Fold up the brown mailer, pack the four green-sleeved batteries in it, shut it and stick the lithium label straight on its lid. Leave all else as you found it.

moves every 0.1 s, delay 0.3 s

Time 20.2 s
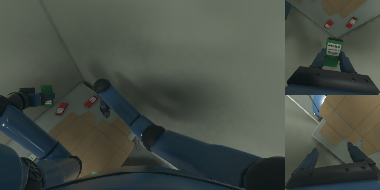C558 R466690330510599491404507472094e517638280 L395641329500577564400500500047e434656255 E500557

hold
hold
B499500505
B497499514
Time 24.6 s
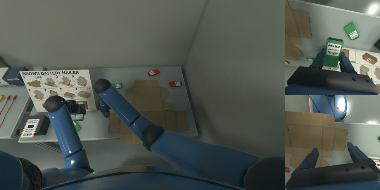C558 R466690330510599491404507472094e517638280 L416695331500597525400501498047e448658247 E500557

L516547499489499500500
L511546499491500500500
L507542499493500500500
L503526499496500500500
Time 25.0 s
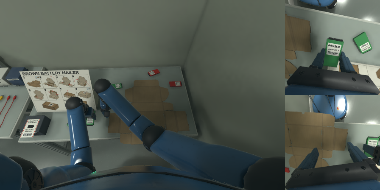C558 R466690330510599491404507472094e517638280 L424717332500600507400500497047e448658251 E500557

L501511499499500500517
L500503500
hold
hold
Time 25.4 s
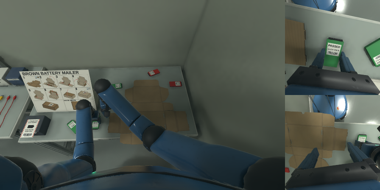C558 R466690330510599490404507472094e517638280 L426730331500600500400500497047e447657255 E500557

hold
hold
hold
hold
